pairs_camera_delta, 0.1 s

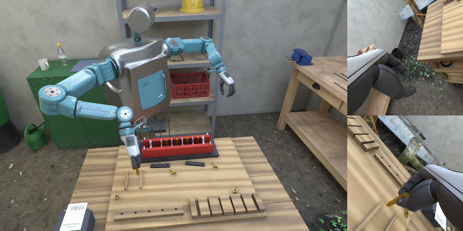R -161 212 964, 3 83 55, 26 53 -81, 4, tips 14 36 124, 21 57 126, 4 55 125. L 321 -133 1360, 3 83 56, -74 -36 57, 23, tips 15 -28 124, 22 -66 125, 5 -66 125. Base. Camera 1716, -3 -83 -56

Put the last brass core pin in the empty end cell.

R: position x=+16 y=-35 z=+41 rotation rx=+0.3 ry=+4.0 rz=+3.0 grip=-4 thumb thumb_x=+1 thumb_y=+7 thumb_z=-2 index index_x=+0 index_y=-6 index_z=-2 middle middle_x=+0 middle_y=-1 middle_z=-1 | L: grip=+1 thumb thumb_x=+0 thumb_y=+0 thumb_z=+0 index index_x=+0 index_y=+0 index_z=+0 middle middle_x=+0 middle_y=+0 middle_z=+0 | base forward=+0 left=+0 turn_left=+0.0
